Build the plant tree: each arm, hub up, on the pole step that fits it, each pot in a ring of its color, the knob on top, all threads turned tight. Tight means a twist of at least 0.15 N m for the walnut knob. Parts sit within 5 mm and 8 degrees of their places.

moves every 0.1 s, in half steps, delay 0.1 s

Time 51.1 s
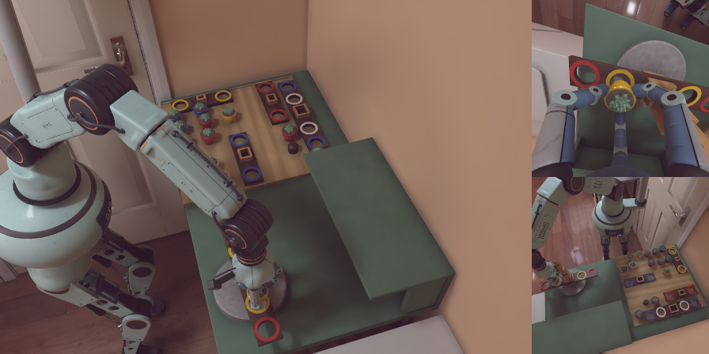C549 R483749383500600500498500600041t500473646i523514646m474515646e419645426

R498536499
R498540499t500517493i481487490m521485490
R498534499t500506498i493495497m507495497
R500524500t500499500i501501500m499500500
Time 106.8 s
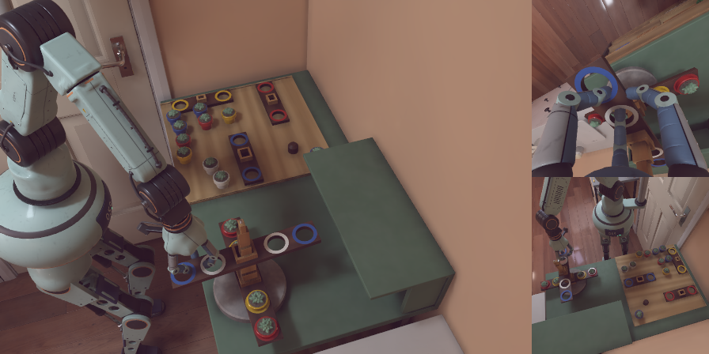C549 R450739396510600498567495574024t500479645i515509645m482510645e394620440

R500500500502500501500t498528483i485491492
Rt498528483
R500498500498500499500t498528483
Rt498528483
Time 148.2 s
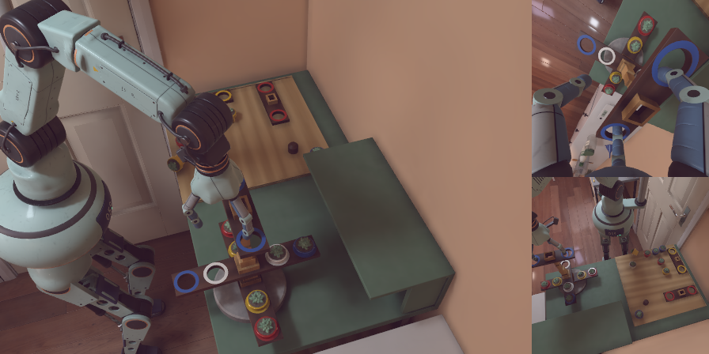C549 R470697398503600502595497530107t500446648i559528648m441527647e396620443

R500500500
hold
hold
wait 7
R498516499501500498500
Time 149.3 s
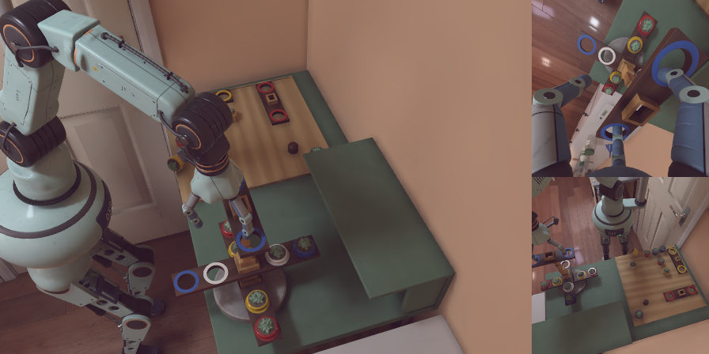C549 R470697398503600501595497530107t500446648i559528648m441527647e396620443

R498534499500498496500
R498552499500498496500
R497560501502498497500
R500550500
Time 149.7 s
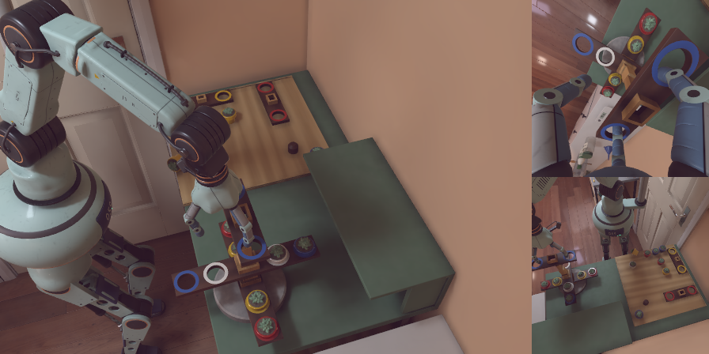C549 R470705398505600502595494531107t500446648i559528648m441527647e396620443

R500534500
R499520502
R499514502
R500508500
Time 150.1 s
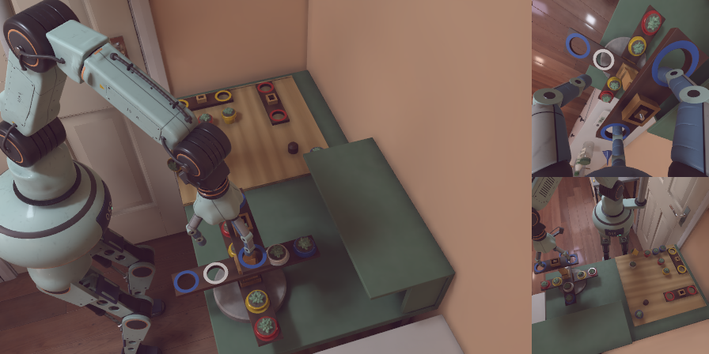C549 R469712398506600503595494531107t500446648i559528648m441527647e397621442

hold
hold
hold
hold
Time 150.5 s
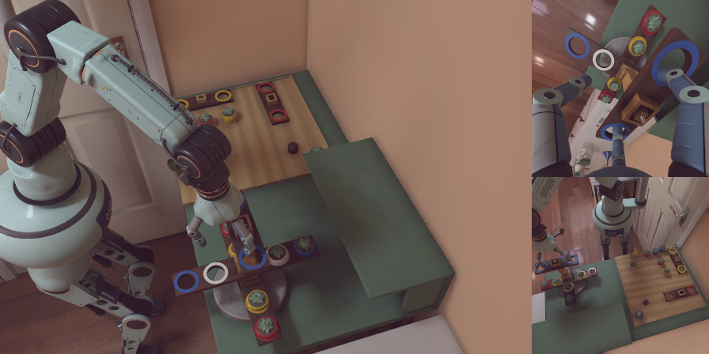C549 R469713398506600503595494531107t500446648i560528648m441527647e398621441

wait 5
R500502500
R500514500
R500526500501500498500
R498530499503500492500
R499528497504502486500
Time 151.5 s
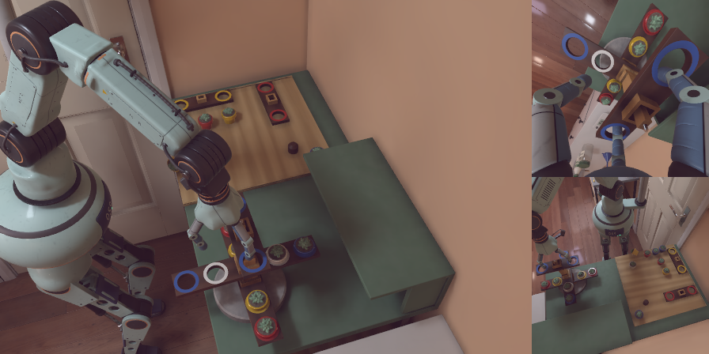C549 R470717398507600503595492531107t500446648i560528648m441527647e398622441

R497526498503502483500
R497526498502500485500
R497526501503500488500
R497524501505500489500
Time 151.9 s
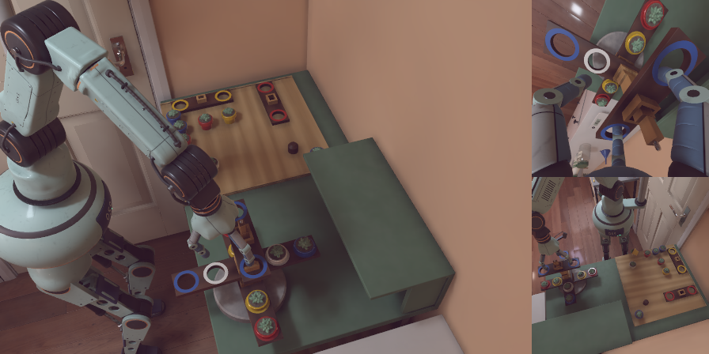C549 R469723398518598506593481530107t500446648i560528648m441527647e397621440

R498518499
R498514499
R500508500
hold
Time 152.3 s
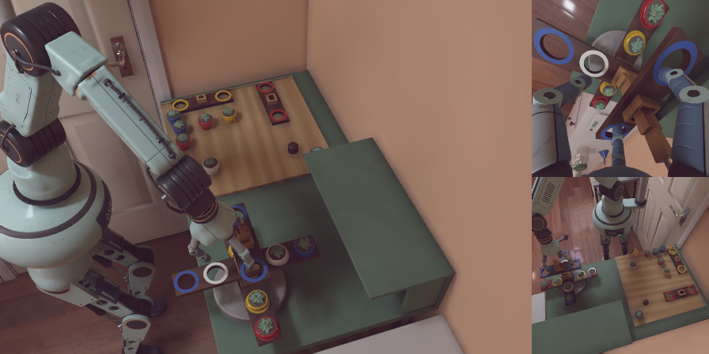C549 R469727398522597508593477530107t500446648i560528648m442527647e397621439

hold
hold
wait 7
R500516500
R500530500
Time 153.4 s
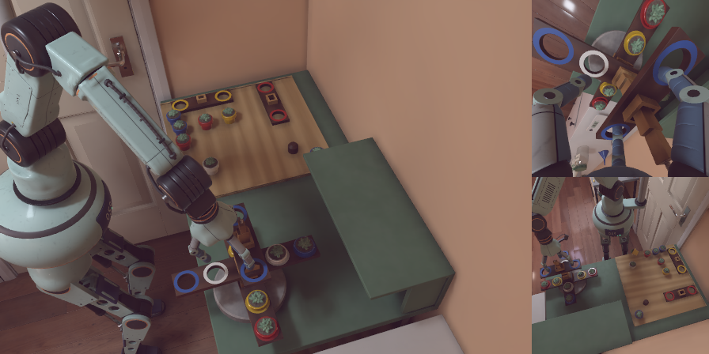C549 R469728398522597508593477530107t500446648i560528648m442527647e397622439

R500540500
R500542500
R500536500
R498526499i484494501m516495501
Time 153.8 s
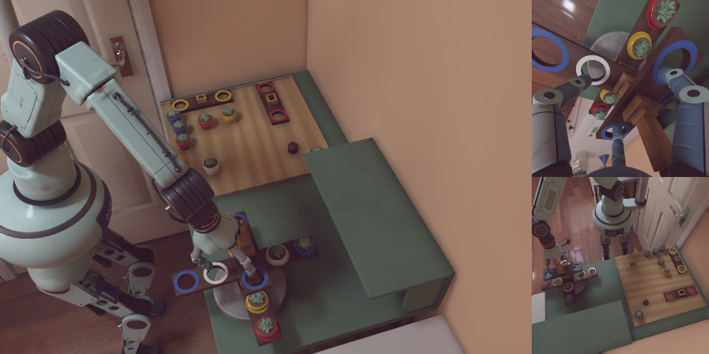C549 R470736398521597508593477530107t500446648i560527648m442527647e400624437

R498514499t500495500i489498501m510498501
Rt500486500i498506501m500504501
Rt500481499i504510500m493508500
Rt500485498i506508499m493508499
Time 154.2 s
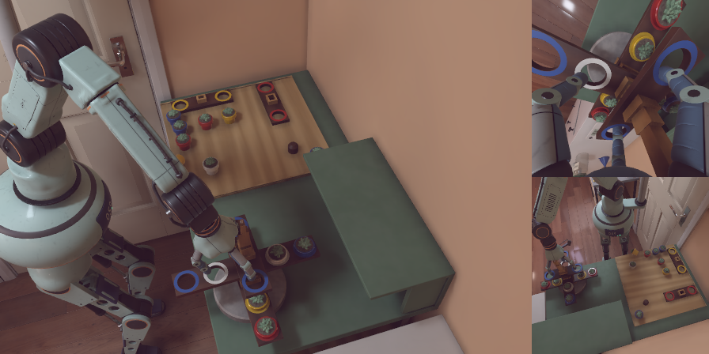C549 R469738398522597508593477530116t500437648i561530648m440529648e401625436

Ri505507498m495508498
Ri502503499m498504499
Rm500502500
Rt500499500
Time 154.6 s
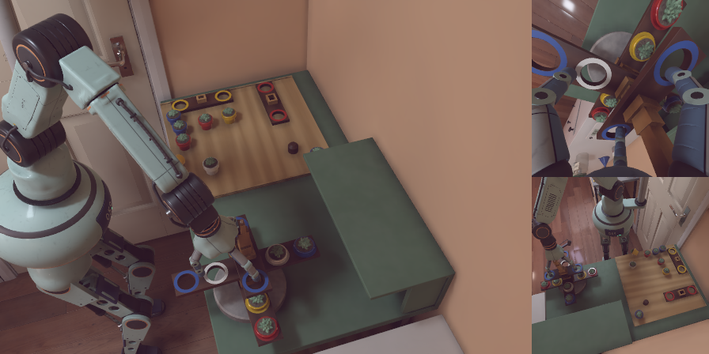C549 R469738398522597508593477530134t500426646i565538646m435538646e401625436

hold
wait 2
R498500499
R497500498
hold
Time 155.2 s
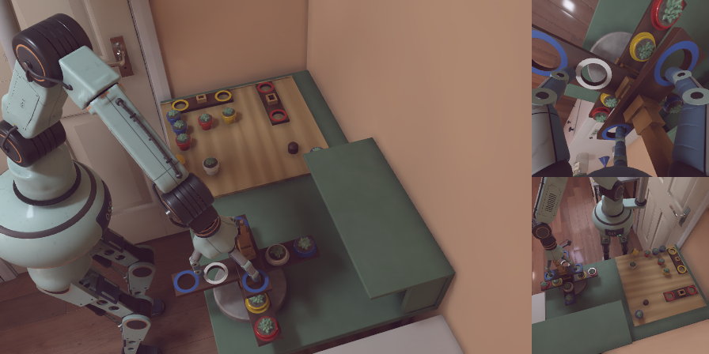C549 R469738398522597508593477530135t500425646i565538646m435538647e401625436

R497500501
R497500501
hold
hold
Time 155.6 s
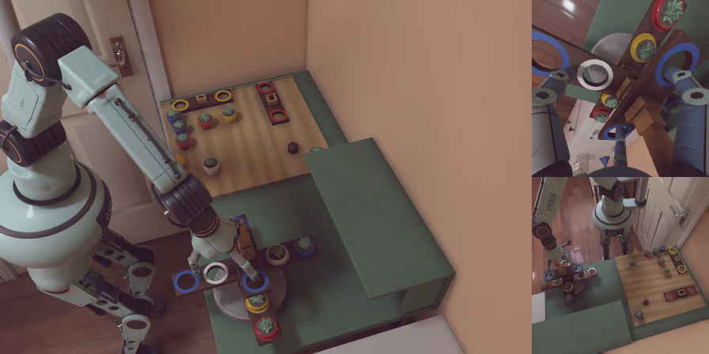C549 R469738398522597508593477530135t500425646i565538646m435538647e401625436

R492484497
R484470495t500507500i495497500m505497500
R483462497500504500500t500513500i489494500m510494500
R486464503502508501500i490494500m510494500
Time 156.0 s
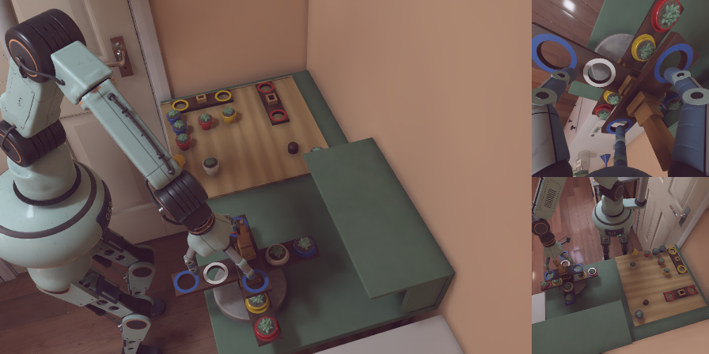C549 R466734397522597507593477530128t500429646i563536647m438536647e399623437

R486466522504518505500t500507500i490494500m510494500
R483470541506528506500t500504500i489494500m510494500
R482480555506534506500t500504500i489494500m510494500
R479492563506536506500t500505500i490494500m510494500
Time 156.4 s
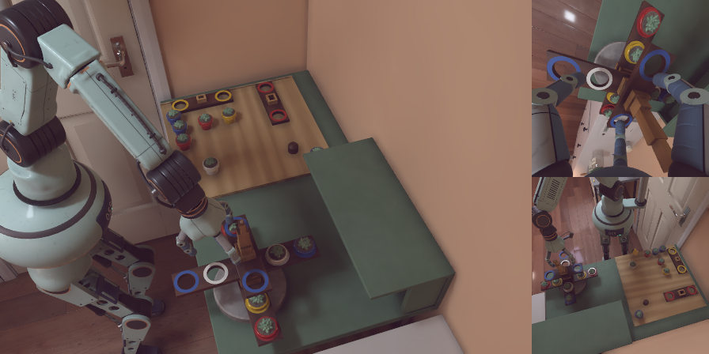C549 R463727403520598507597479513100t500439647i549529647m451528647e393619442

R481502564507534507500t500507500i490494500m510494500
R479506563507534507500t500509500i496497500m509495500
R479510563506536506500t500509500i496497500m504498500
R479512563507536504500t500509500i497498500m503499500
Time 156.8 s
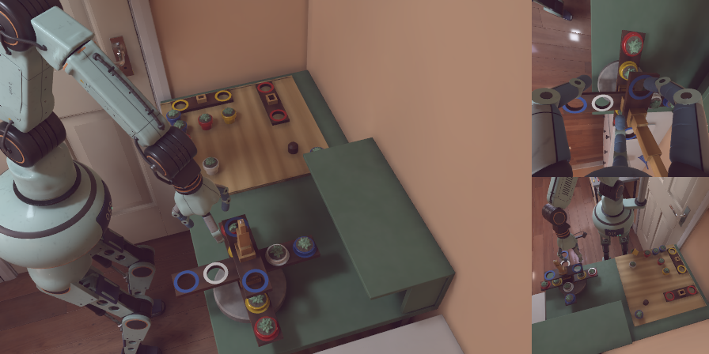C549 R458728417517598505598483486079t500448646i540523647m462522647e388615449

R479512563507534504500t500501500m503499500
R478514562506534506500t500504500i492496499m509495499
R479516560506536506500t500502500i498499500m502499500
R479516560506536506500t500508499i493496498m506496498
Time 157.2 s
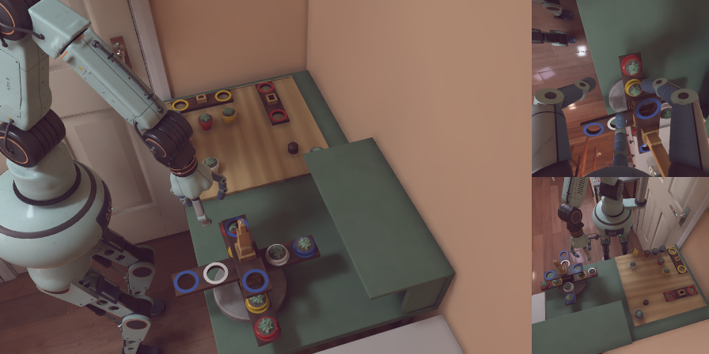C549 R453731430515599505591488460067t500454647i534520646m467519646e384613455

R478516562506534506500t500503500i502501500m496502500
R478518562504534505500
R479518560504536505500
R479518560506536506500
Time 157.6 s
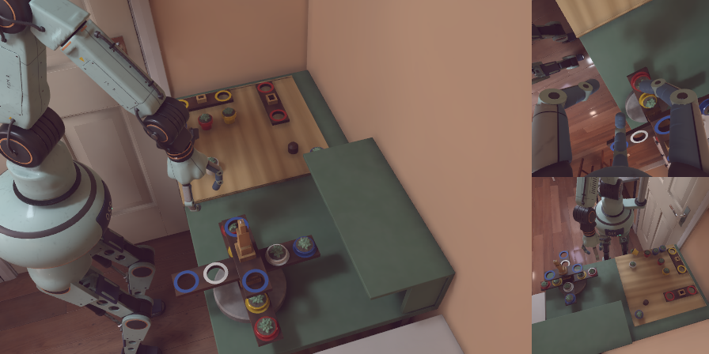C549 R448735443513599503577492437066t500458646i535520646m465520646e382612459

R477520559506536506500
R477520559504536505500
R477520559502536504500
R477520559504534505500
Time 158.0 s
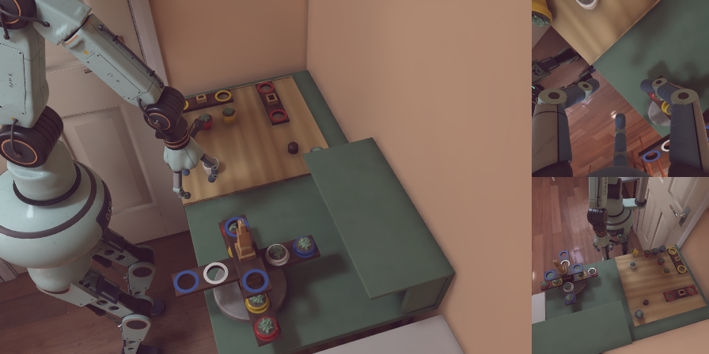C549 R443739456510600503557497418067t500458646i535520646m464521646e381611462

R474522559504536505500
R475522558502536504500
R475524558502536504500
R475524558504536505500
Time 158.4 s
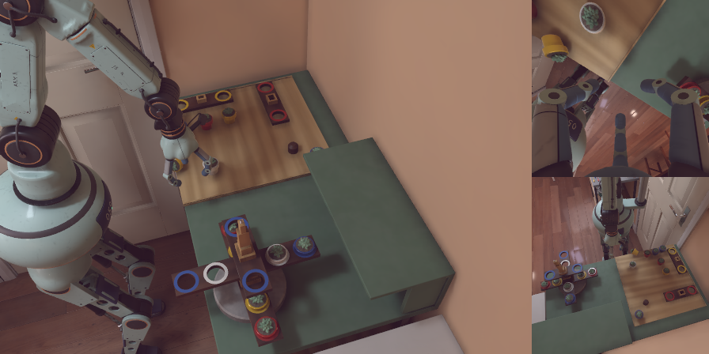C549 R438744469507600501534499406067t500458646i535521646m464521646e381611465

R475524558504536505500
R474522557502536504500
R474522557502536504500
R474524557502536504500
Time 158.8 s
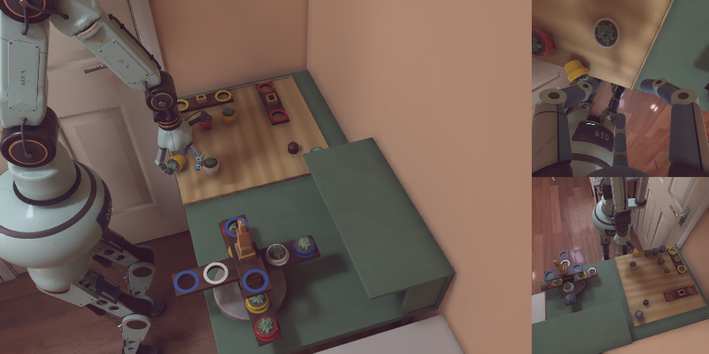C549 R432749481505600501507500400067t500458646i535521646m464521646e384613468

R474526557502536504500
R474526557502536504500
R472528556501536506500
R474526552500536504500
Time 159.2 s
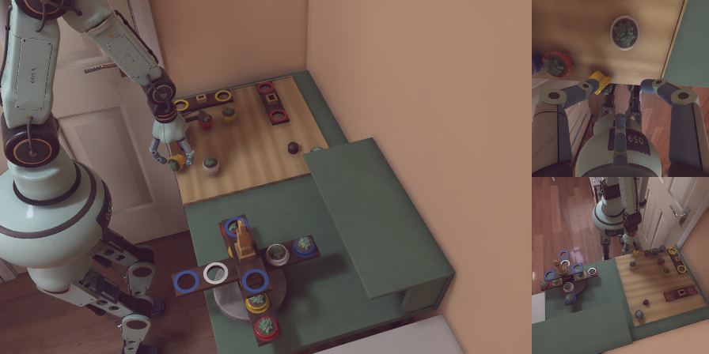C549 R426755494502600500480501402067t500458646i536521646m464521646e388615474

R477522544501530503500
R481518533501522503500
R489510517502514501500
hold
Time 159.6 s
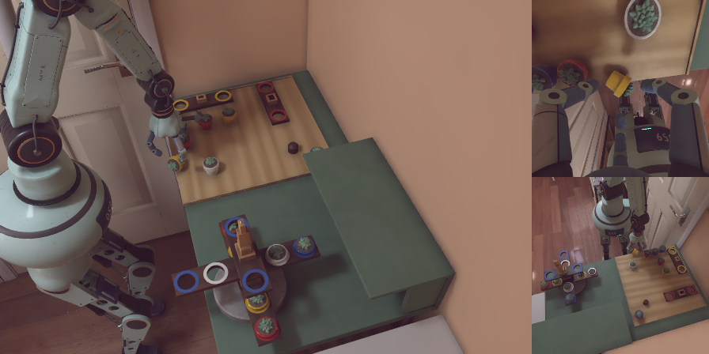C549 R422759502500600499461499408067t500458646i536521646m464521646e392617481

R500500500
hold
hold
R502512501
